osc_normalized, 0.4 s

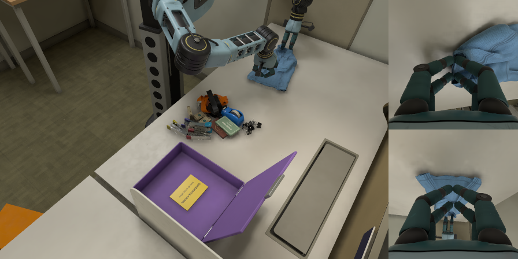R 431 -66 834, 5 41 -91, -100 -1 -6, 0, tips 19 -8 131, 19 7 131, -19 9 131, -19 -8 131. L 458 236 778, 0 -24 -97, 0 -97 24, 0, tips 19 9 129, 19 -6 128, -19 -7 128, -19 9 129. Base. Camera 586 -1025 1563, -29 57 -77, 89 45 0

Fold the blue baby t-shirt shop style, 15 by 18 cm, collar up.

[0.079, 0.205, -0.164, 0.015, 0.068, -0.009, 1.00, 0.000, 0.035, -0.010, 0.000, -0.038, -0.015, 0.000, -0.041, -0.011, 0.000, 0.042, -0.012, -0.002, 0.002, 0.000, 0.000, 0.000, 0.000, 1.00, 0.000, 0.000, 0.000, 0.000, 0.000, 0.000, 0.000, 0.000, 0.000, 0.000, 0.000, 0.000, 0.000, 0.000, 0.000]
